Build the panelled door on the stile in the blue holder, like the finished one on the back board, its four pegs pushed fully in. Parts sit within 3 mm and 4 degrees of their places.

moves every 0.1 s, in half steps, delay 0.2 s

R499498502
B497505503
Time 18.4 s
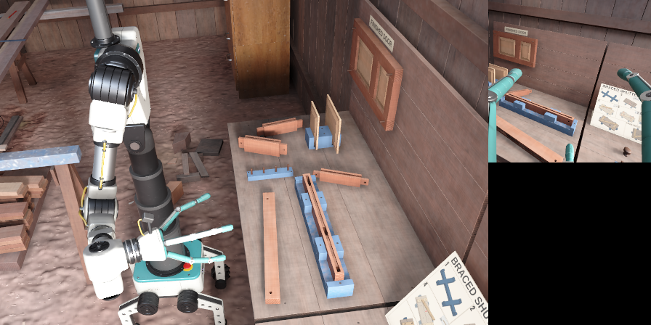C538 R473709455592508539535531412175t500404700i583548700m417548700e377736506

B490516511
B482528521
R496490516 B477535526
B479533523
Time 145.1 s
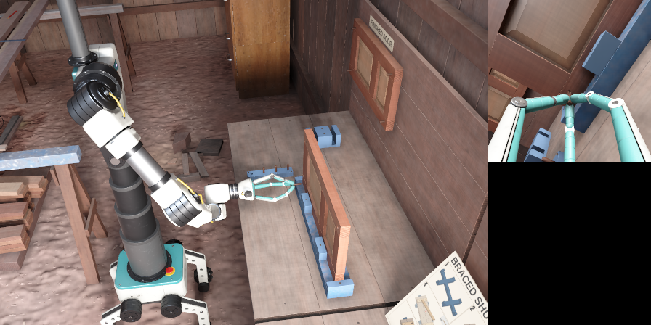C538 R529784579599499511501600500003t500493699i506504699m493505699e441732501

hold
R504494501499498502500
R508492501499498504500
R512492502
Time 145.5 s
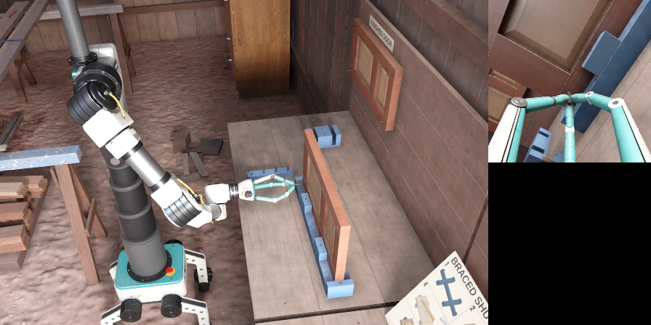C538 R530784579599500511500600500003t500493699i506504699m493505699e441732501

R511496504
R511498504
R511498504
R514498503
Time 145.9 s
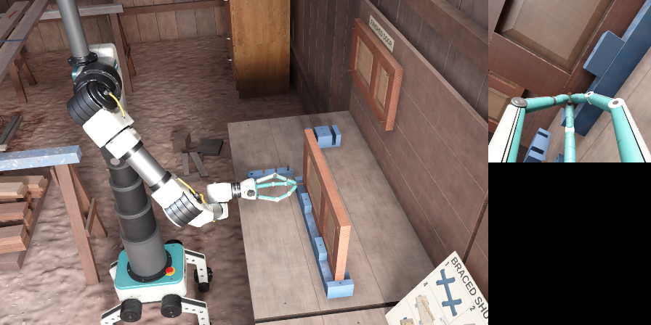C538 R532784579599501512499600500003t500493699i506504699m493505699e442731500

R518498504
R520498503i486493494m514493494
R522496504
R518496502
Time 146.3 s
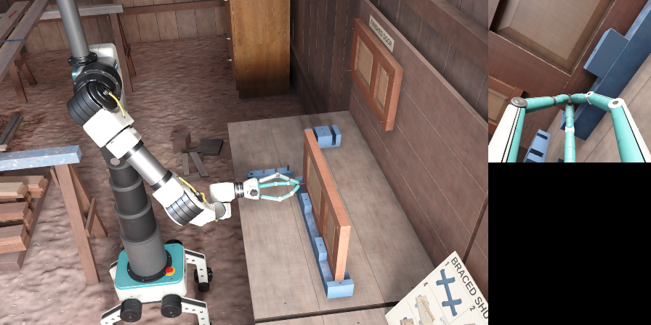C538 R535784580599501512499600500003t500493699i506504699m493505699e443731502

R516496504
R509498503
R507498505
hold
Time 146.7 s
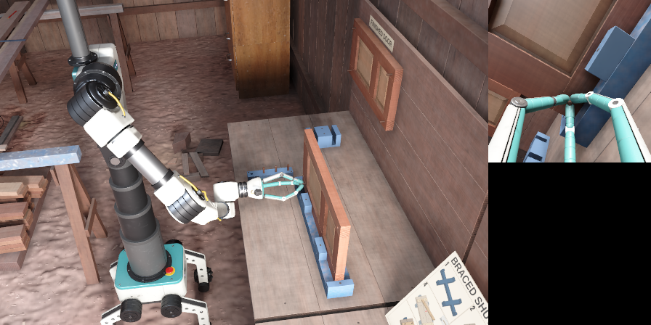C538 R538784580599501512499600500003t500493699i506504699m493505699e444730503

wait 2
Rt500504498i493497497m507496497
Rt500500501i500500501m500500501
Rt500499500i501500500m499500500
Rt500499500i501501500m499501500
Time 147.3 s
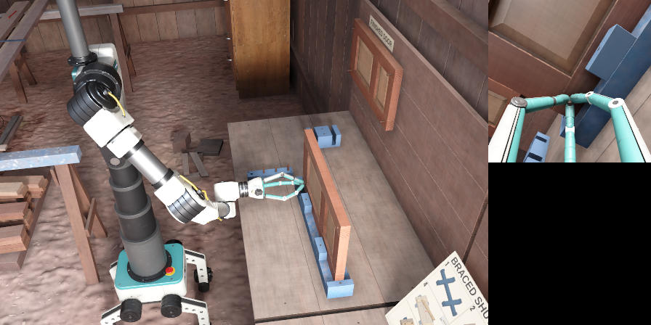C538 R538784580599501512499600500003t500493698i507504699m492505699e444730503

Rt500498499i501501499m499501499
Rt500497500i502501500m498501500
Rt500497500i503501500m497502500
Rt500497500i503502500m498501500
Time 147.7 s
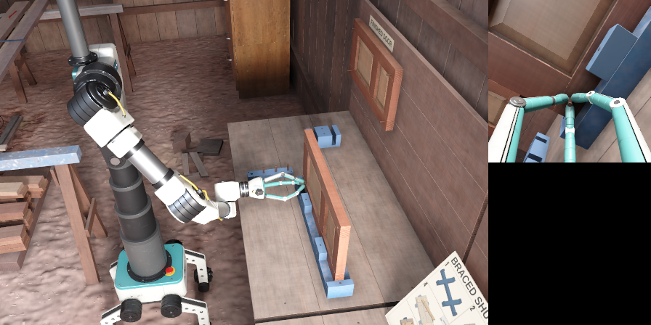C538 R539784580599501512499600500008t500490699i509505699m491506699e444730503

Rt500497500i503502500
Rm499500500
R485496499499500502500t500499501
R463496497500498506500
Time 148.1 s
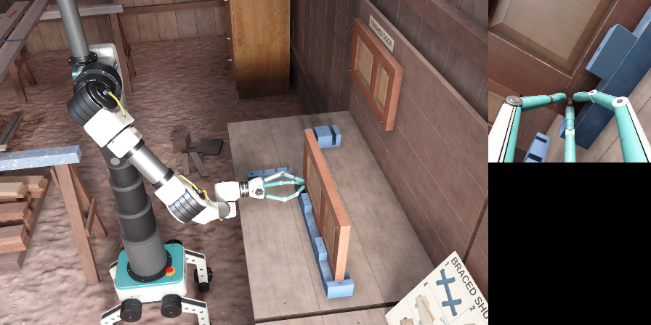C538 R539784580599501512499600500015t500486699i512507699m488508699e444730503

R446492498499496515500t500497500i502501500m497501500e493488453
R442488501497492527500t500497500
R449482507496490535500
R455478514496488541500
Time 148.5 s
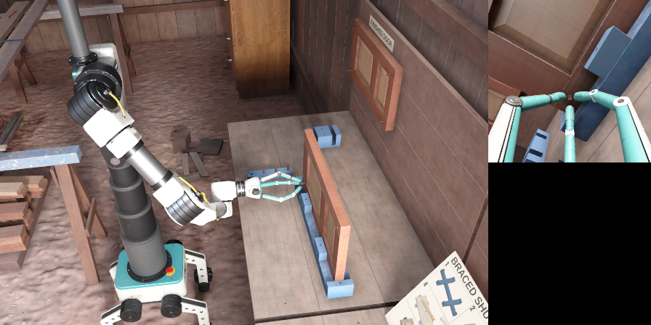C538 R533784580599507513493600499019t500484699i514508699m486508699e443729497

R459476519495488543500
R463474525493486542500
R468474529493486544500
R471474532491486543500
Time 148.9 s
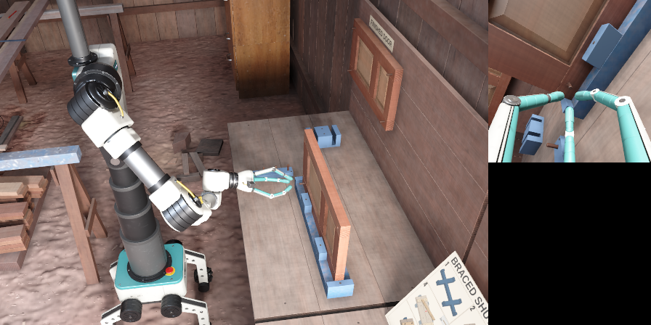C538 R525782582593531519469595495022t500483699i515509699m485509699e444723487

R473472535491486543500e538450488
R475474535489486543500
R476474538489486543500
R478476539489486543500
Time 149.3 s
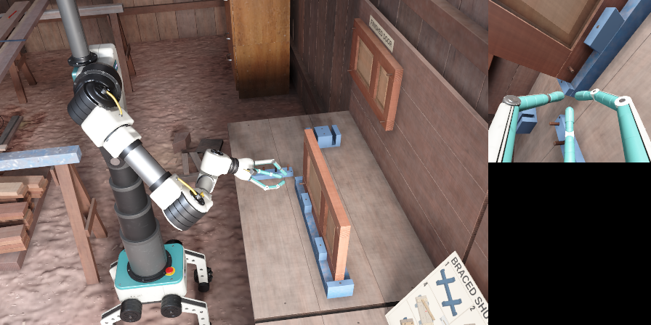C538 R520780588580554524447584487022t500483699i515509699m485509699e450715485

R479476541487486542500
R479476541485486541500
R480478544483486541500
R479480546483486543500
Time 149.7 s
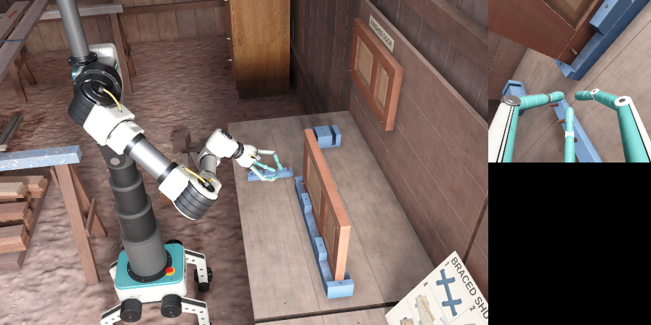C538 R515777594562574526430567477022t500483699i515509699m485509699e458706488

R481482546481486542500
R482484549481486542500
R482486551480486539500
R482492551478486539500
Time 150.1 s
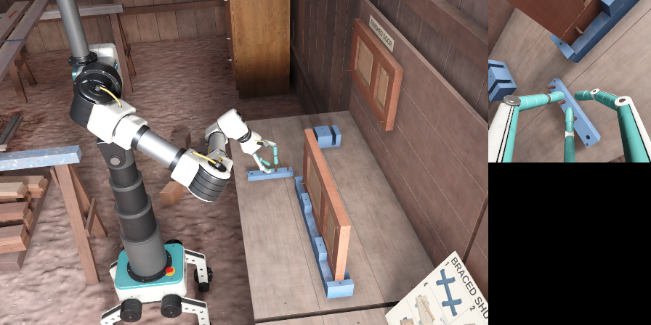C538 R511775601541589522418546465022t500483699i515509699m485509699e468697498

R482500549476486538500
R484512545476486538500
R486526540476488536500
R492542529479490529500
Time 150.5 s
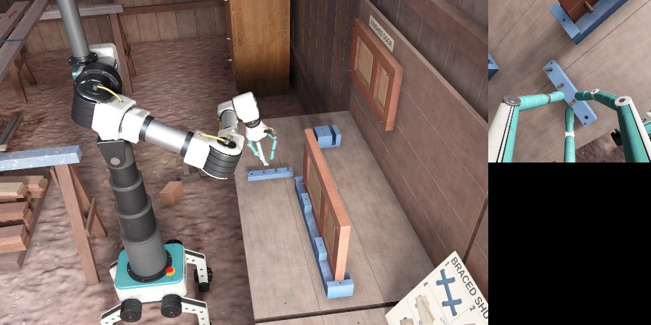C538 R507775609518598512414521453022t500483699i515509699m485509699e475691514

R496542518484492520500
R497528508
R497510501
hold
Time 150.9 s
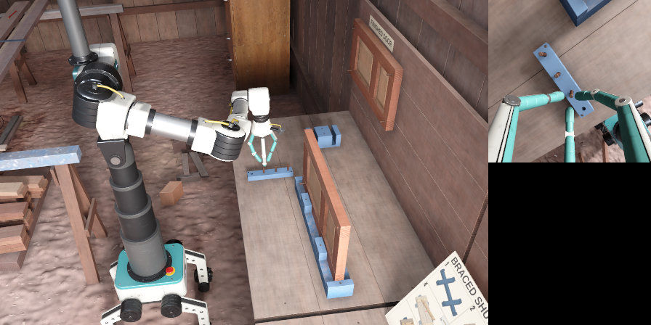C538 R505782613501600501415501447022t500483699i515509699m485509699e476691527

hold
hold
R497518501
R497534501499502502500
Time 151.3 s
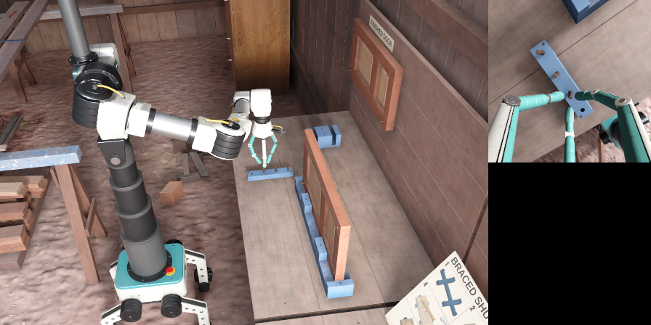C538 R504783613500600500416500446022t500483699i515509699m485509699e476691527

R496534501
R497520501
R497510501
R497508501
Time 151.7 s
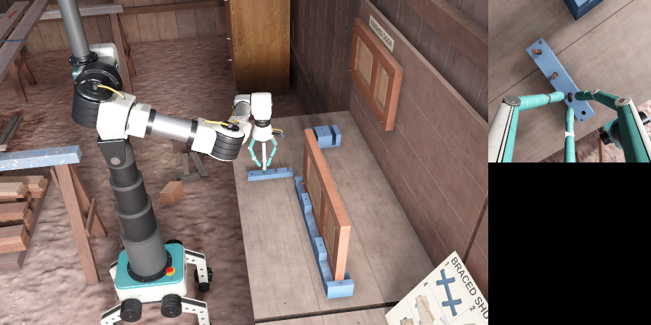C538 R504788613499600500415499447022t500483699i515509699m485509699e475694528

R497506501
hold
hold
Rt500503500i498499500m501499500
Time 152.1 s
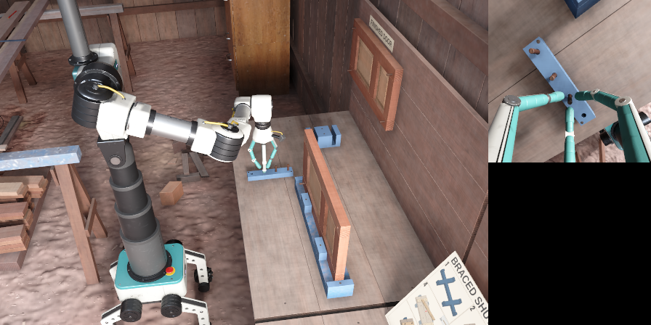C538 R504789613499600500415499447022t500483699i515509699m485509699e474694528

Rt500505500i496498500m503498500
Rt500505500i496498500
Rt500505500i496498500m503498501
Rt500505500i496497500m503498501
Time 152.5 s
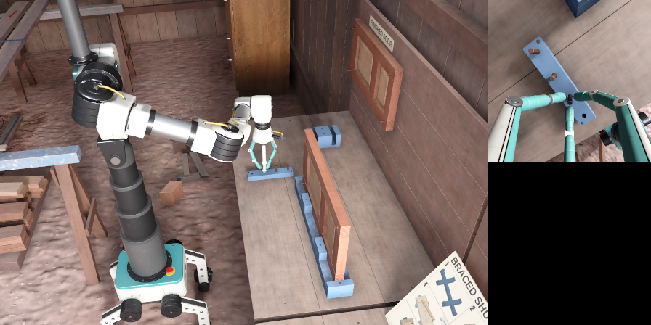C538 R504789613499600500415499447014t500487699i511507699m487507699e474694528

Rt500505500i496497500m504498500
Rt500505500i496497500m505497500
Rt500501500i495498500m501500500
Rt500503499i495497498m506497498
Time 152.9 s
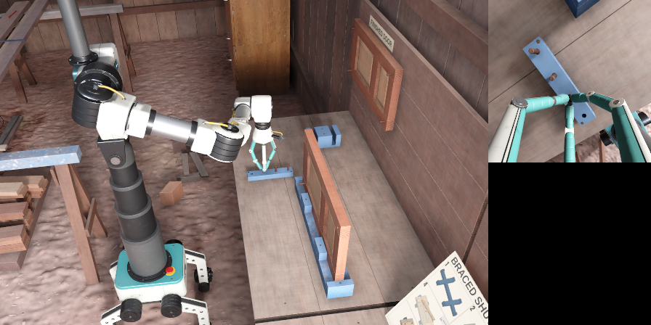C538 R504789613499600500415499447005t500493700i508504700m490505700e474694528

Rt500507497i490495495m511494495
Rt500508497
hold
hold
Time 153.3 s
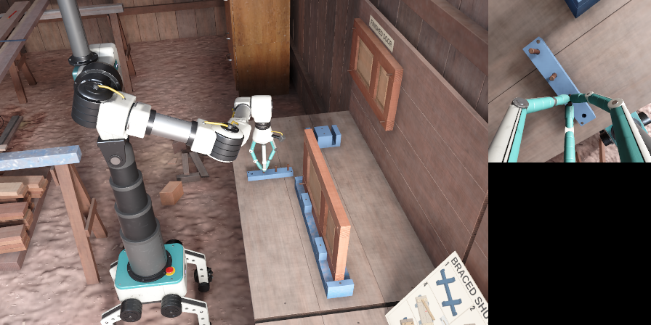C538 R504789613499600500415499447003t500494699i506503699m491505700e474694528

R497470501t500507497m511494495
R499442496499500496500i490495496
R503424469501500485500m512494495e515456446
R505430434502502475500i489495495m512493495e508460407
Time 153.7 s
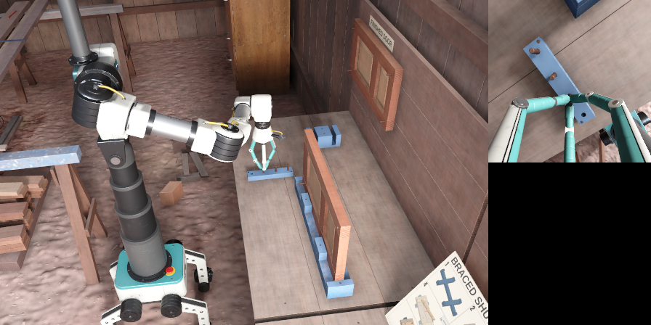C538 R504785613500600500415500447003t500494699i506503699m491505699e475693527

R507450398503502469500t500507497
R508470376504502465500
R510486365505502463500m513493495
R509496361505502462500t500508498i488495496
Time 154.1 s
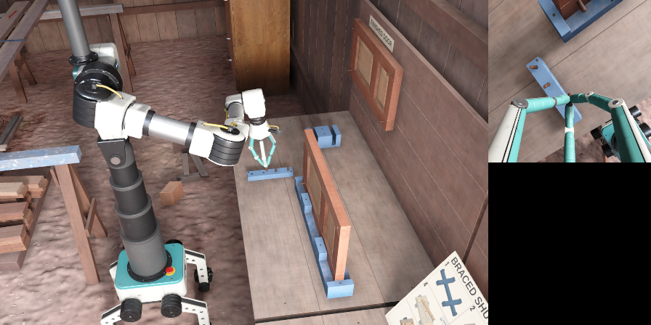C538 R507776598517599502416515448002t500494698i506503699m491505699e475687509

R511502364505504462500t500508497i488495495
R511506364505504462500
R512508364504504459500i487494495m514492494
R513510362504502459500t500508497
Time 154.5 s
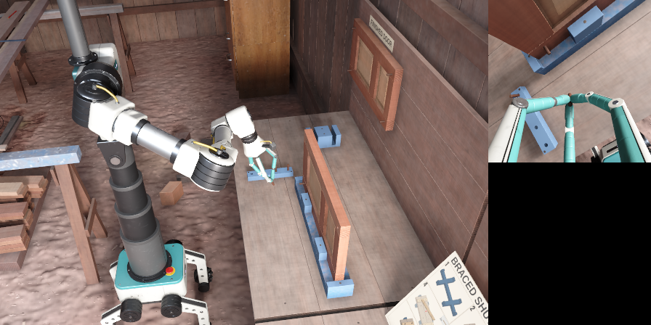C538 R511775574539592505421536450002t500494698i506503699m491505699e465688484

R513510362505502457500m515492494
R515512363505502455500
R515514363505502455500
R517514364505502455500
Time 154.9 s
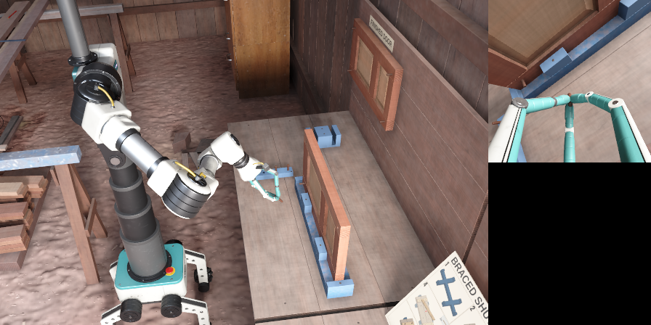C538 R515777550560580506431556453002t500494698i506503699m491505699e449690463

R517516364507500456500
R517516364508500454500
R519518364506500453500e422490451
R521520365506500453500
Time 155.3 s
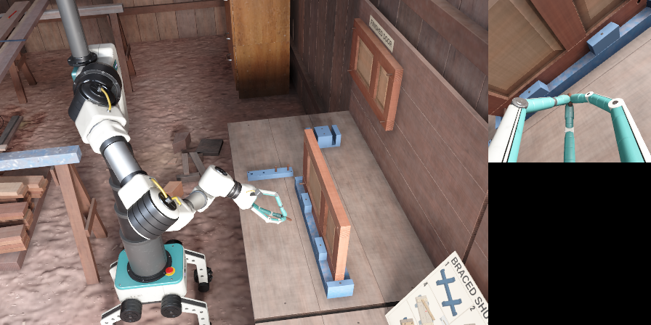C538 R520779526579561508448573457002t500494698i506503699m491505699e430690449

R524520366505500455500
R526522367507500456500
R531520367507500456500
R534522370507500456500e505530515
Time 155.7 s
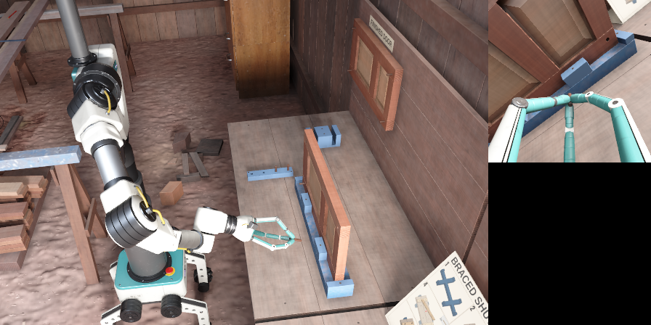C538 R525781502592538509469586460002t500494698i506503699m491505699e422690444

R541520379507500456500
R550518390509498458500
R560512422506498466500
R564506453505500474500
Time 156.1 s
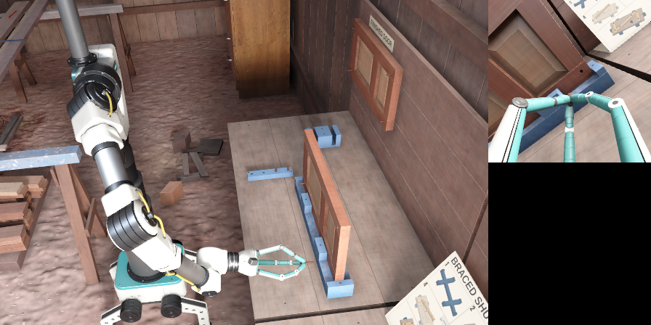C538 R533784480599512511492593464002t500494698i506503699m491505699e424697448

R549500481504502484500
hold
Ri486494494m516492493
hold
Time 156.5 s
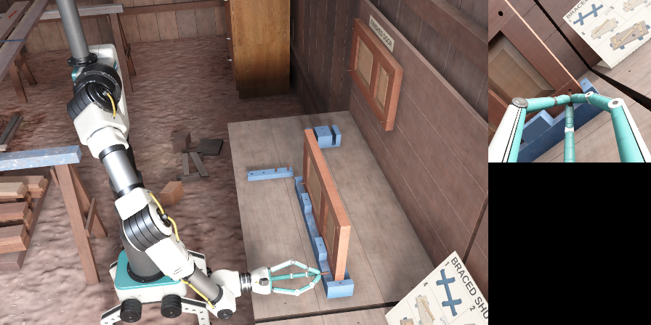C538 R542784474599500512504594467002t500494698i506503699m491505699e429705455

hold
R500494500499500504500
R500492500499498508500
R501488498498498512500
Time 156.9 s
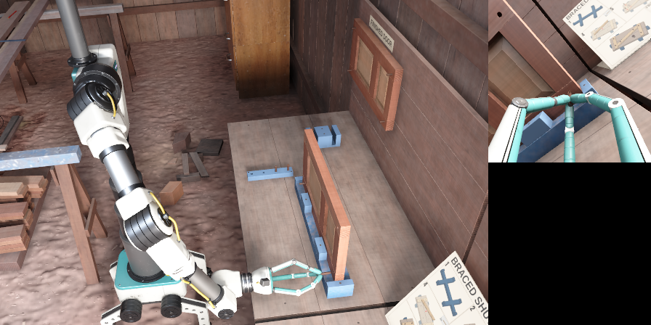C538 R542784474599501511503594466002t500494698i506503699m491505699e429704455

R500490500498498512500
R502492501499498508500
hold
R505494504
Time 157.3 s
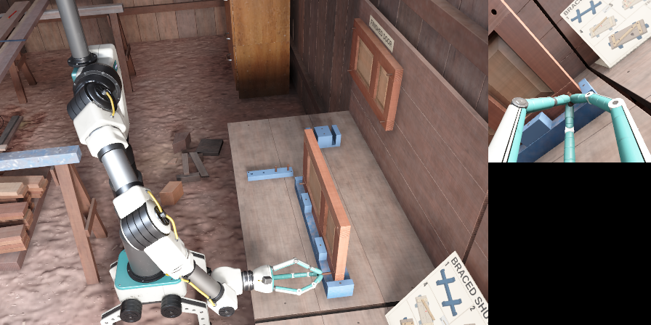C538 R542784474599507512498594466002t500494698i506503699m491505699e428700452

R508494503
R509494503
R511496504
R515498505
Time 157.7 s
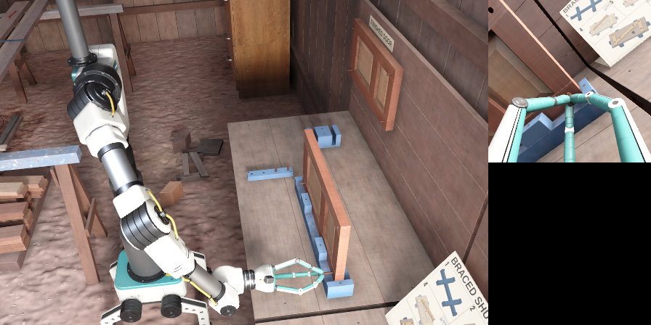C538 R544783474599507513497594466002t500494698i506503699m491505699e429700453

R518498504
R520496505
R520496505
R518496504
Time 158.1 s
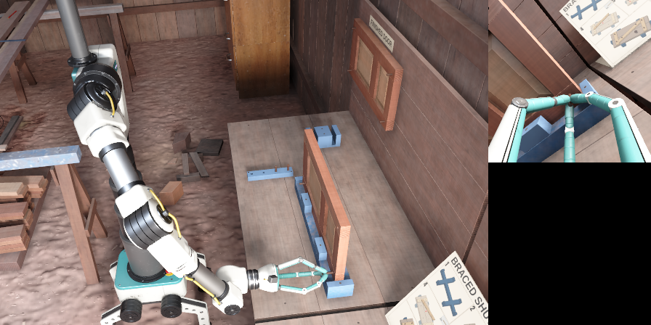C538 R547783475599507513497594466002t500494698i506503699m491505699e430701454

R516496504
R511496504
R508496503
hold
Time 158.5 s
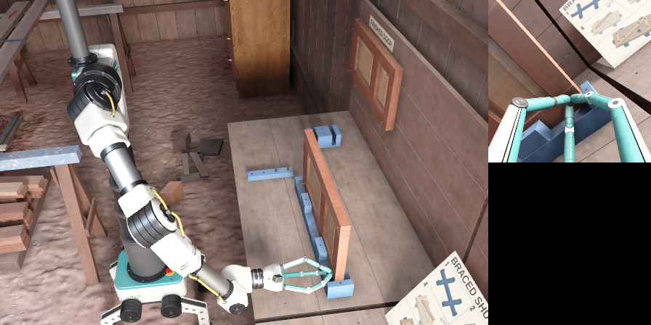C538 R550783475599507513497594466002t500494698i506503699m491505699e432702455

hold
Rt500505498i489496496m512494495
Rt500502500i496499499m504498499
Rt500499500i501500500m499500500
Rt500499500i501501500m499501500
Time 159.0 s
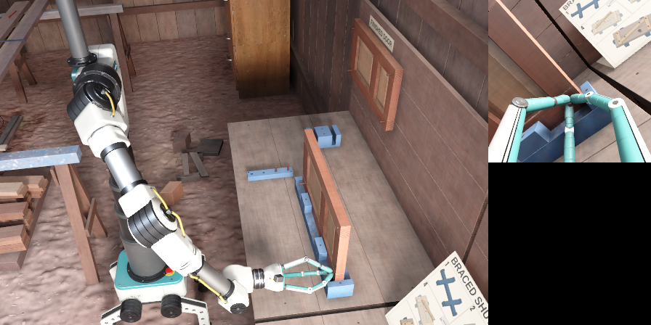C538 R550783475599508513497594466002t500494698i506503699m491505699e432702455

Rt500498500i501501500m499501500
Rt500498500i502501500m499501500
Rt500496500i504503500m497502500
Ri503502500
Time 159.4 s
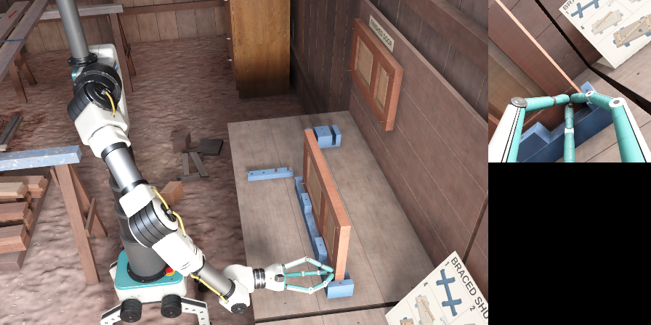C538 R551783475599507513497594466007t500492699i508504699m489506700e432702456

Rm500501500
Rm501500500
R493496502499500502500
R470494502497500503500
R444490508495500507500t500496500i503502500m498501500
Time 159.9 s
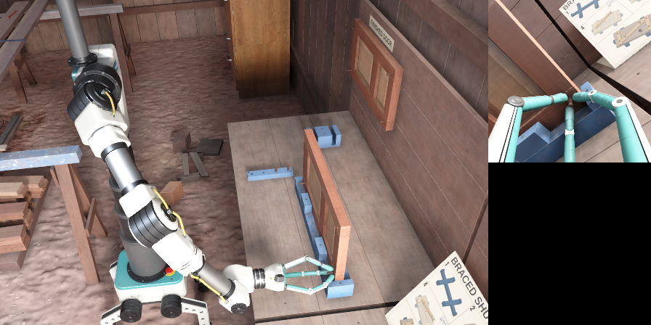C538 R551783475599507513497594466013t500489699i511506699m487507700e432702455

R430484536492500516500t500495501e467452456
R432476571489500526500t500496501i503502500m498501500
R445472606486498533500
R453472625485496537500t500499500
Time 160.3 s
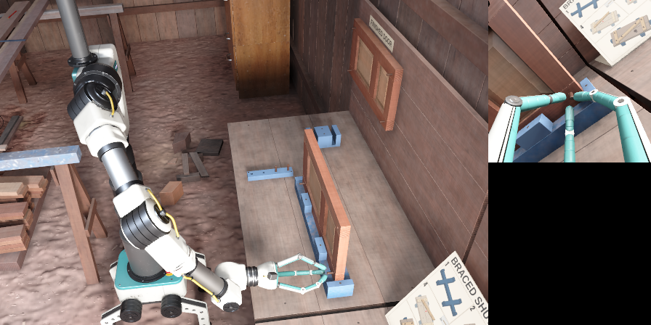C538 R542783478598514512491592463019t500484699i514508699m486508700e427695449

R462472635485494537500t500499500
R467472639485494537500e511480498
R474474639485494537500e529484508
R475476640484494539500
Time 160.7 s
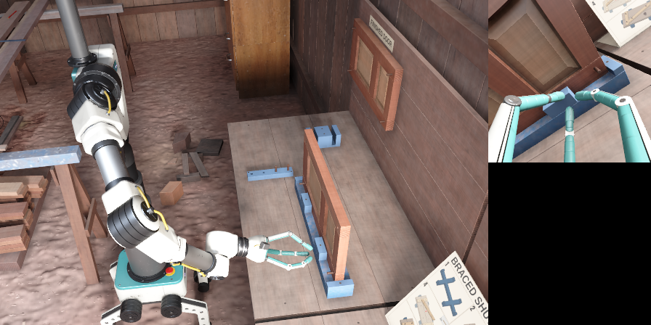C538 R534780498593536511472585455021t500483700i515509699m485508700e424689445

R478478639484492539500
R478480639484492539500
R479480637483492541500
R481482637485492541500e599482567
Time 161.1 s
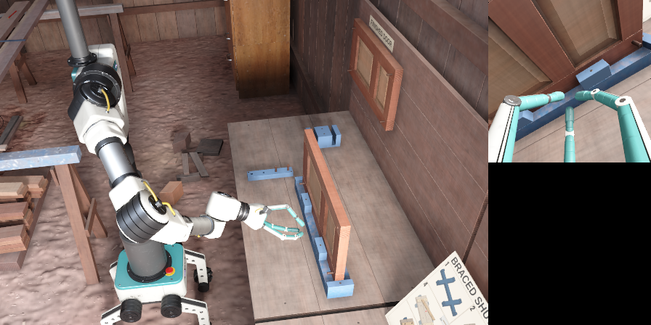C538 R530777522582557510456572447021t500483700i515509699m485508700e434688450

R482482638485492541500e605478580
R482484638485490541500
R482484638485490541500
R484484639488490540500
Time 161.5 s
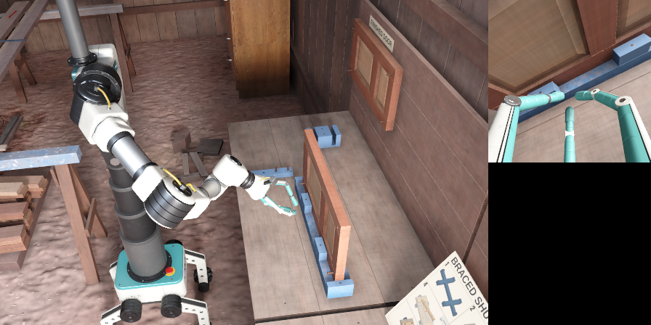C538 R526776545566575508444556439021t500483700i515509699m485508700e452685464

R486486640488490540500
R486486640490490541500
R486490640490490541500
R486490640490490539500
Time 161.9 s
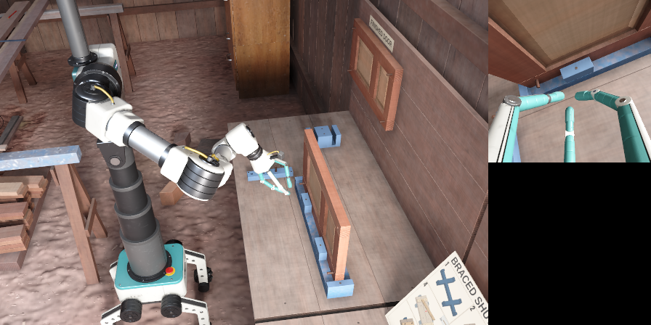C538 R523775569546589505437537431021t500483700i515509699m485508700e468681485

R486496640493490538500
R489500638493490538500
R488508634494490536500
R490518624494490534500
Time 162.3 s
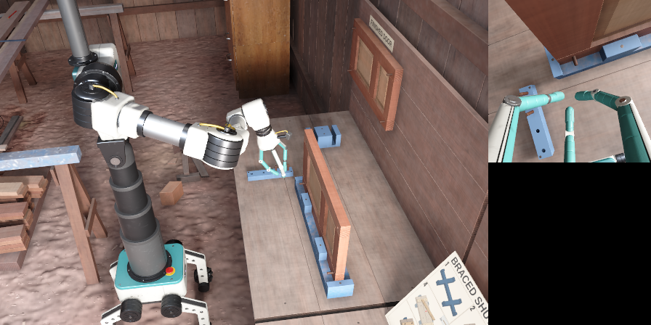C538 R520774592524597502435518426021t500483700i515509699m485508700e478678510

R489534596496490528500
R492548563498492523500
R496538530499496515500
R498520512
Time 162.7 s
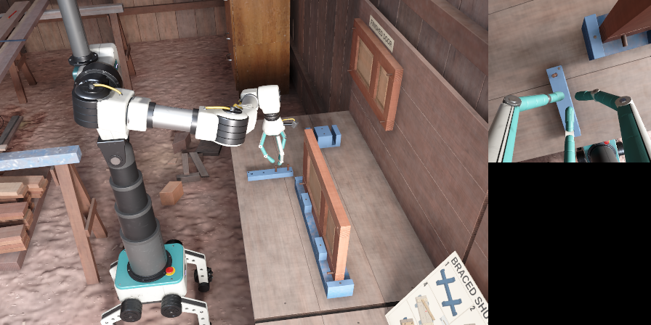C538 R517779612504600500438502422021t500483700i515509699m485508700e478681532

hold
hold
R497498501501500498500
hold
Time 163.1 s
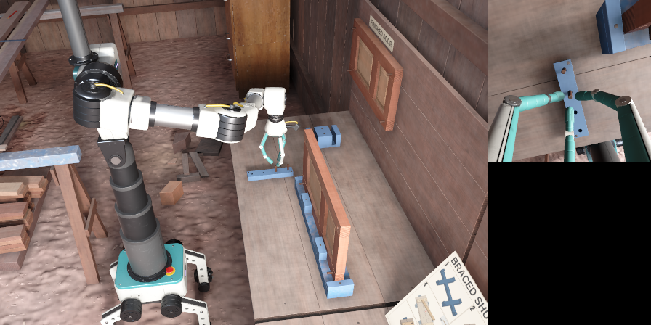C538 R517783614499600499439499421021t500483700i515509699m485508700e478683535

hold
hold
R498518499
R500534500
